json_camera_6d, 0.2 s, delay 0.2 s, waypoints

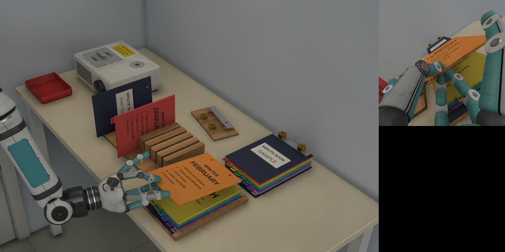R -87 147 1380, 94 -21 27, 4 85 53, 1, tips 0 -8 147, 89 -29 145, 4 7 146, -6 7 147, -89 -29 145. Base. Camera 1756, 1 -82 -57
{"arm": {"position": [-0.087, 0.147, 1.380], "rotation": [0.339, 0.485, -0.806, 0.037, 0.849, 0.526], "gripper": 0.001, "thumb": [0.000, -0.008, 0.147], "index": [0.089, -0.029, 0.145], "middle": [0.004, 0.007, 0.146], "ring": [-0.006, 0.007, 0.147], "little": [-0.089, -0.029, 0.145]}, "base": [0.000, 0.000, 0.000]}

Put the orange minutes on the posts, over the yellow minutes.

{"arm": {"position": [-0.087, 0.151, 1.383], "rotation": [0.338, 0.478, -0.810, 0.049, 0.851, 0.523], "gripper": 0.020, "thumb": [-0.002, 0.020, 0.124], "index": [0.090, -0.029, 0.145], "middle": [-0.011, -0.015, 0.127], "ring": [0.009, -0.012, 0.130], "little": [-0.090, -0.029, 0.145]}, "base": [-0.001, -0.001, 0.000]}
